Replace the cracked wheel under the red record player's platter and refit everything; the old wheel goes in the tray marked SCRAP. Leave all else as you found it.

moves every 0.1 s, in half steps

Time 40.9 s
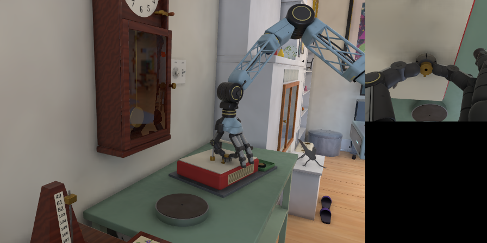C511 R550591536500600500577500436021t500477657i530599674m500521661r470596676e628447575

Rt500499500
R500500500500518500500t500499500m500501499
R500500500500548500500t500498500
R500500500500576500500t500497500m500502500
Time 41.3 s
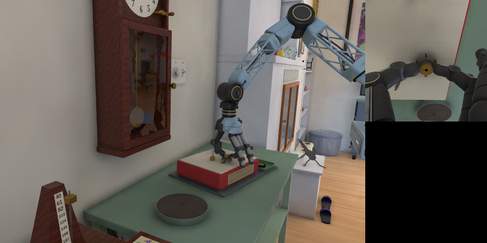C511 R550591536500600500566500425024t500476657i530602673m500523660r470597675e628446573

R502500499502592499500m500503500
R500500500502598499500i500504497r500506497
R502500499502602499500i500513492m500501500r500516491
R501500502500602500500i500516489r500519488
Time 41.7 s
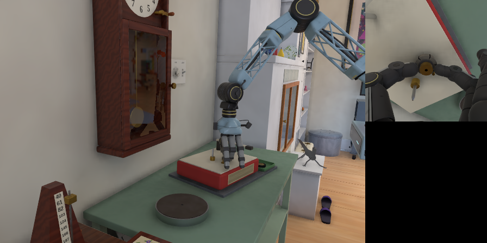C511 R550591536500600500504500400029t500473657i530606671m500525660r470603672e627441563

R500498500500604500500i500516489r500518488
R500498500502606499500t500500501i500511491r500513490
R502500499502606499500i500507494
R502500499502604499500t500501501i500504496m500498500r500505496
